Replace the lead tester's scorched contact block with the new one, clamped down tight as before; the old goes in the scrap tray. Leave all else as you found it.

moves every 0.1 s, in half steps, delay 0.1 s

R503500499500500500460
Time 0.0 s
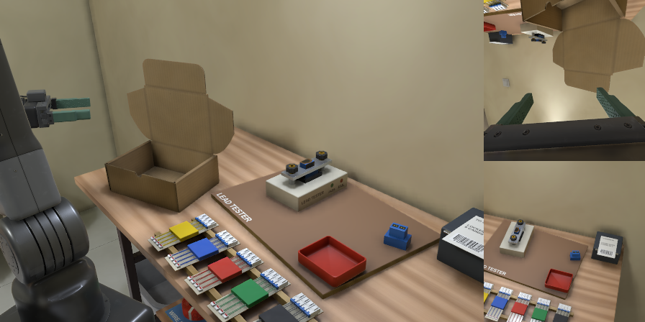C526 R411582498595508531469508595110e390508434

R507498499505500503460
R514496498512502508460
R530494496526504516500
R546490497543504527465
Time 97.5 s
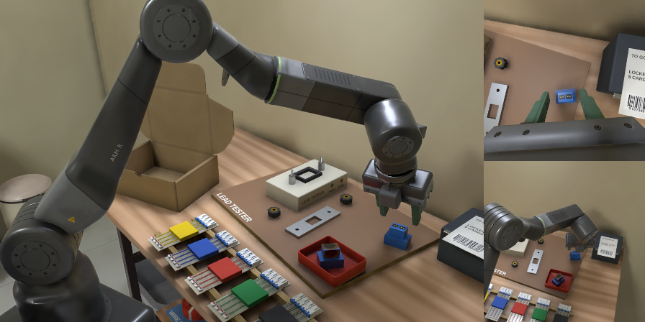C526 R571625441525590535581500441051e475527424

hold
hold
hold
R498500499499508502490
R498500499497516505500
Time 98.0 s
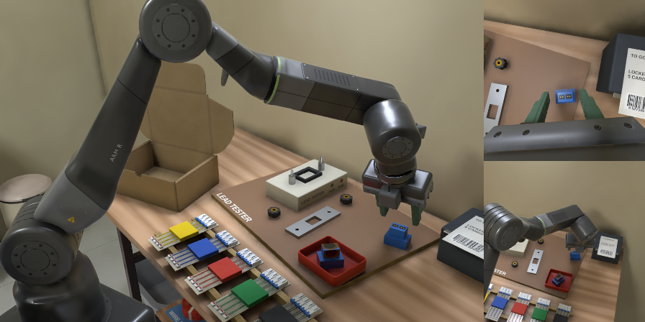C526 R571625441525590535581500441051e475527424

R498498499497530507500
R498498499493546510500
R498500499493558510500
R498500499493566510500
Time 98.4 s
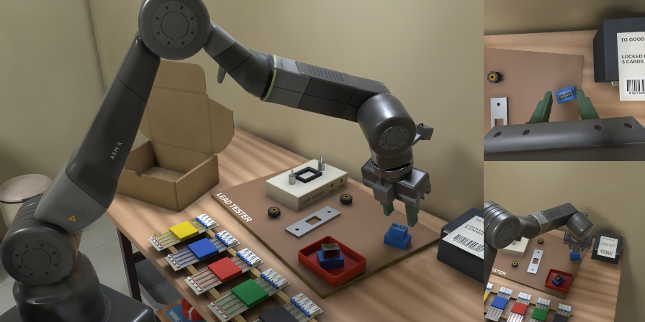C526 R571626441527593524561502421041e474526427

R498498499493568506500
R496498498494570504500
R497498496494570499500
R499498497495570496500
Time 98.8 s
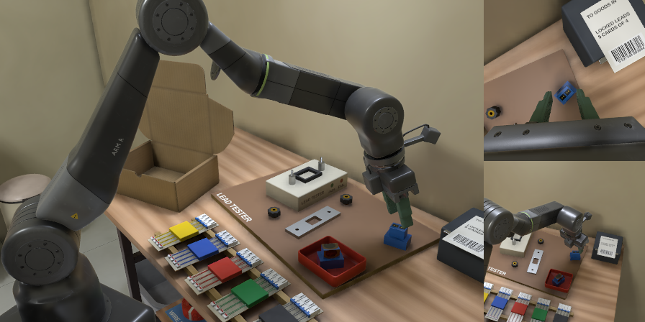C526 R571626440531595505515500401041e472526431

R499498497495570491500
R497498496496570489500
R496496498497562488500
R496496498497552488500
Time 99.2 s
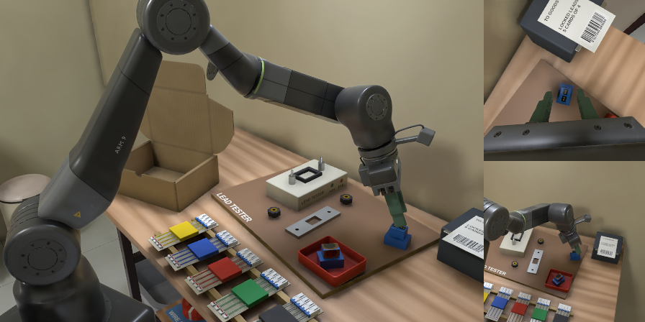C526 R571626440534593485464498407041e472526436

R498498499498538490500
R498498499499524493500
R498498499500512496500
hold
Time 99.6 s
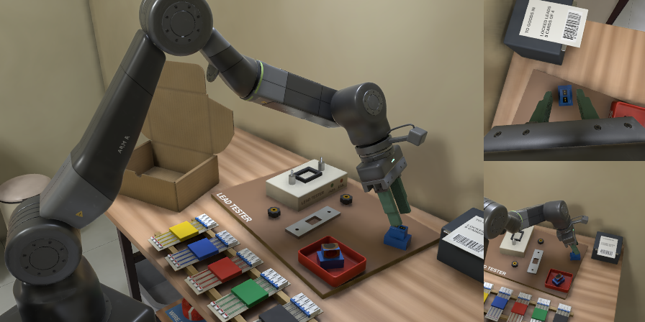C526 R571625440534591475443499418041e472528439

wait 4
R496496498
hold
hold
hold
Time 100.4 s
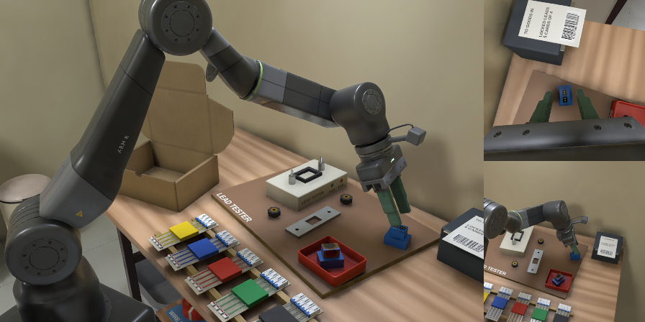C526 R571625440535590475442500419041e472528439

R498504499
R498512499
R498522499
R496526498500502500500
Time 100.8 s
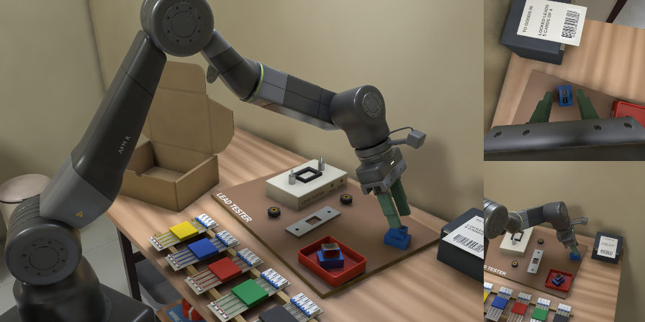C526 R571627440535590475442500419041e473528440

R496526498
R498522499
R498514499
R498508499
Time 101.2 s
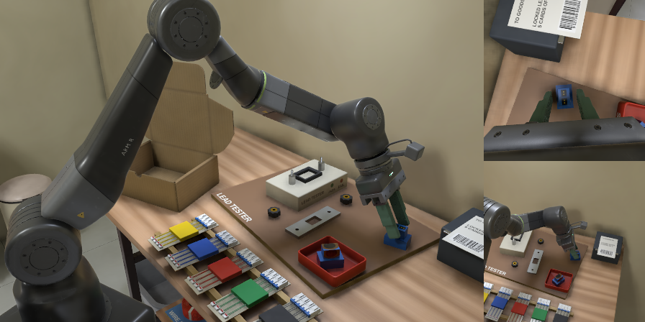C526 R571633440534590474441500419041e475530440

hold
hold
R498498499501500498472
hold
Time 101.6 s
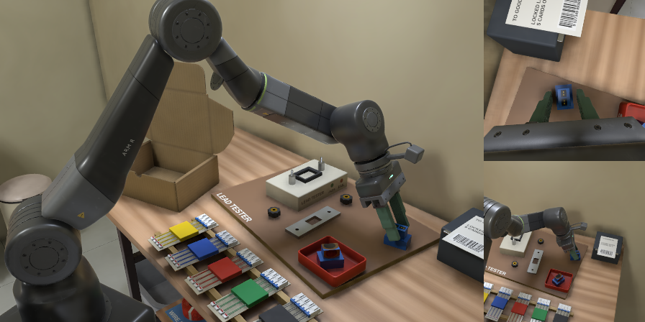C526 R571634440535590475441500419041e476531441

R496498498500500500500
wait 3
R497498501500500500493
hold
R498498499500500500504
hold
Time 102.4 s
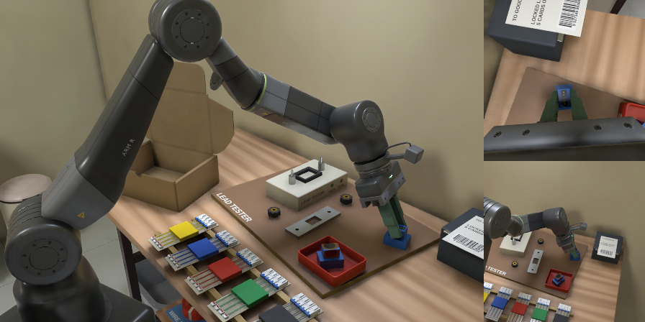C526 R571634440535590475441500419019e475530441

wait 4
R496490503500498500500
R491482509502494501500
R482466525503482504500
R471454539501470507500
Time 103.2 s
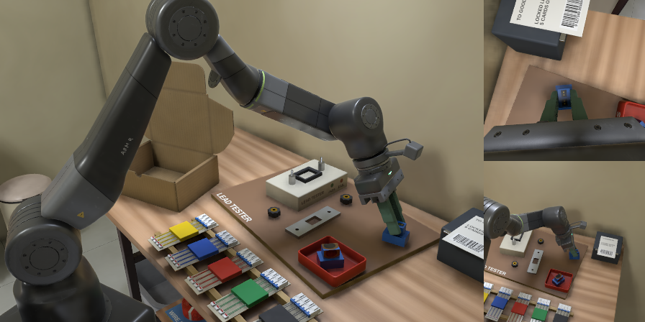C526 R570632441535591477444500417019e474530440

R460450558502458510500
R448450573502448510500
R441456583504442506500
R439464588505442504500
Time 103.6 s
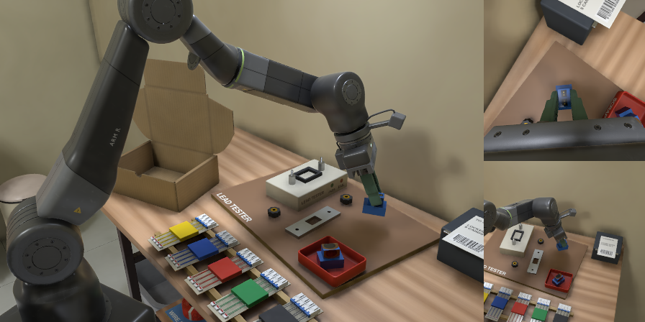C526 R561621455535593489475498403019e465523441

R437472592505442504500
R436474594504440502500
R437480592504440497500
R436488589504442495500
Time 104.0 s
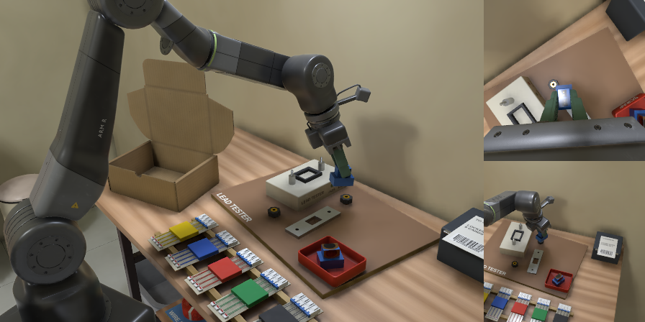C526 R548616475534594507520501402019e453517441

R440502587505444494500
R446514578504448491500
R459522560504460491500
R471524539503472493500
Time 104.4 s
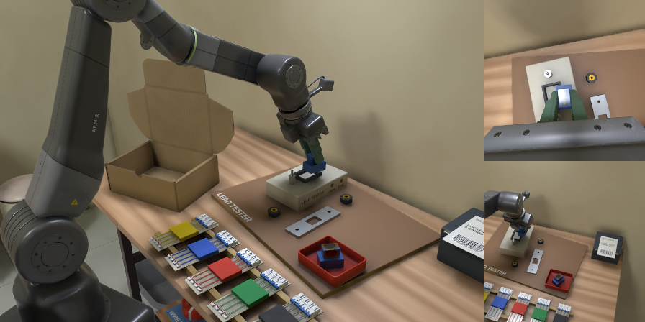C526 R536617493533591523556501417019e446515443

R484518519502484496500
R492508507
hold
hold
